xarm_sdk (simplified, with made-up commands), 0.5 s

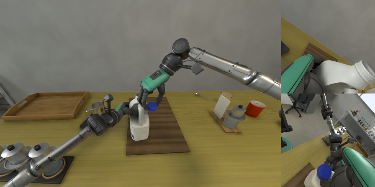R 499 -42 438, 3 0 -100, -34 94 -1, 32, tips 15 22 124, 24 71 126, 6 67 125, -10 43 56, -22 42 51. L 592 9 338, 28 -92 -28, -93 -33 14, 61, tips 5 -5 123, 21 -80 126, 3 -83 126, -12 -87 122, -27 -89 108. Base. Head 0 24. Camera 158 0 703, 85 0 -53, 0 -100 0
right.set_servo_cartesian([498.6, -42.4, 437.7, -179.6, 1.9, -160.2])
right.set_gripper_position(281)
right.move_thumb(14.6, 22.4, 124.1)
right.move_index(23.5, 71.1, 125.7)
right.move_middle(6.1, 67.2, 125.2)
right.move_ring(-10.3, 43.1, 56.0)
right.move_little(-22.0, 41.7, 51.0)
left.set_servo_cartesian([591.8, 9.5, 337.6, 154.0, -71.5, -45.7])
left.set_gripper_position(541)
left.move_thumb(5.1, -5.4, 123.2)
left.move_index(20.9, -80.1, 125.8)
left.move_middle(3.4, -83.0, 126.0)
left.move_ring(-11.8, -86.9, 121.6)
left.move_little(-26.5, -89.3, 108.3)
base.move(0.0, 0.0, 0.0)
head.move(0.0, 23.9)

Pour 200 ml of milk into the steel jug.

right.set_servo_cartesian([497.6, -42.2, 438.4, -179.5, 2.0, -160.2])
right.set_gripper_position(146)
right.move_thumb(17.4, 49.9, 115.3)
right.move_index(21.3, 54.0, 120.9)
right.move_middle(6.2, 57.1, 122.2)
right.move_ring(-10.7, 42.6, 55.5)
right.move_little(-21.6, 41.7, 50.9)
left.set_servo_cartesian([590.6, 9.9, 340.7, 152.7, -71.1, -44.6])
left.set_gripper_position(411)
left.move_thumb(15.2, -48.4, 115.4)
left.move_index(20.4, -55.8, 120.6)
left.move_middle(3.9, -65.7, 122.0)
left.move_ring(-11.5, -81.7, 121.6)
left.move_little(-26.6, -84.6, 109.4)
